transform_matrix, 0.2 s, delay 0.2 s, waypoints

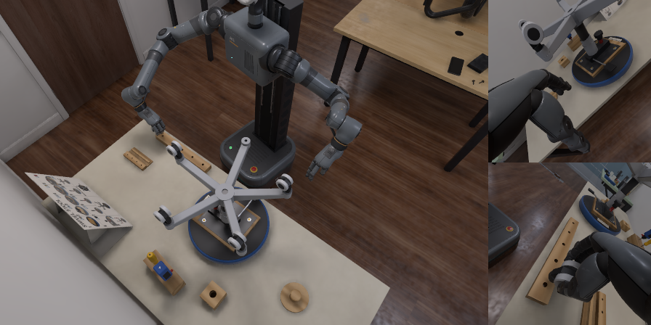R 561 -184 128, -6 -2 -100, -12 99 -2, 37, tips 16 19 124, 26 72 125, 6 73 125, -15 72 121. L 241 606 324, -1 1 -100, -100 0 1, 96, tips 17 11 122, 29 -103 124, 6 -105 125, -13 -41 67. Base. Camera 948 951 1516, -35 -41 -84, -75 66 -1
right matrix: -0.991 -0.120 -0.055 0.561 -0.119 0.993 -0.022 -0.184 0.057 -0.015 -0.998 0.128; gripper: 0.037; thumb: 0.016 0.019 0.124; index: 0.026 0.072 0.125; middle: 0.006 0.073 0.125; ring: -0.015 0.072 0.121
left matrix: -0.004 -1.000 -0.013 0.241 -1.000 0.004 0.007 0.606 -0.007 0.013 -1.000 0.324; gripper: 0.096; thumb: 0.017 0.011 0.122; index: 0.029 -0.103 0.124; middle: 0.006 -0.105 0.125; ring: -0.013 -0.041 0.067
base: 0.000 0.000 0.000

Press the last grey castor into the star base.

right matrix: -0.994 0.100 -0.052 0.538 0.100 0.995 -0.002 -0.116 0.051 -0.007 -0.999 0.190; gripper: 0.022; thumb: 0.023 0.070 0.099; index: 0.023 0.041 0.114; middle: 0.006 0.056 0.119; ring: -0.014 0.063 0.120
left matrix: -0.004 -1.000 -0.012 0.241 -1.000 0.004 0.007 0.607 -0.007 0.012 -1.000 0.324; thumb: 0.017 0.012 0.122; index: 0.029 -0.105 0.124; ring: -0.013 -0.040 0.067
